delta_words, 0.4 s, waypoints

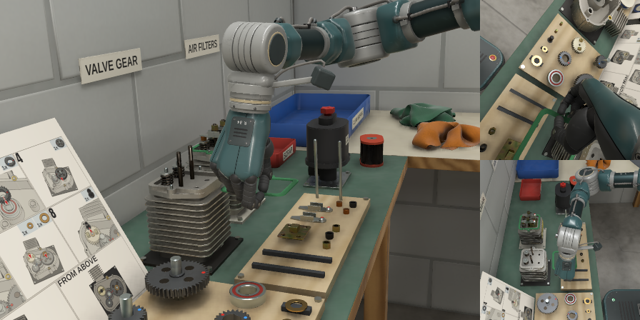R 17 283 773, 14 87 46, -40 48 -78, 0, tips 17 36 107, 19 53 107, 6 44 65, -10 42 57, -21 41 52. Base. Camera 1240, -1 28 96, 100 5 0

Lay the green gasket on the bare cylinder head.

R left 60 up 69 away 32 tipaway 0t500504498i500498499m500500500r500500500l501499501 B500500500
